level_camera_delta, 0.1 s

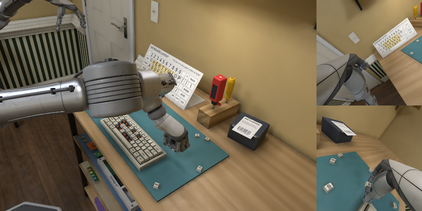R 89 627 614, 5 100 -2, 84 -5 -53, 3, tips 17 36 122, 18 65 124, 7 47 78, -11 44 69. L -398 381 1149, 0 100 0, -80 0 -60, 104, tips 9 10 133, 25 -112 135, 7 -113 135, -11 -113 131. Base. Camera 675, 3 58 81, 100 -5 0

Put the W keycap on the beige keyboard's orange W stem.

R450498542499512500499t500501500i500499500m500500501r500500500 L500501501500500500500 B500500500
